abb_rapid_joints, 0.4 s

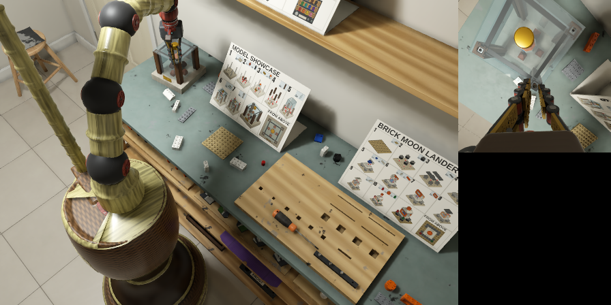R joints -40 26 23 70 0 59 -13, 552 443 189, 1 0 -100, 80 -60 1, 15. Torso joints 216. Base. Camera -65 -753 1298, 35 47 -81, 79 -61 -1
MoveAbsJ [-40.5,26.3,23.2,70.3,-0.4,59.5,-12.7], vmax, fine, tool0;
g_MoveTo 14.8;
Set_torso [216.1];
Set_base [0.0,0.0,0.0];

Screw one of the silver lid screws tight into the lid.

MoveAbsJ [-40.2,27.0,22.9,69.7,-0.7,59.6,-69.5], vmax, fine, tool0;
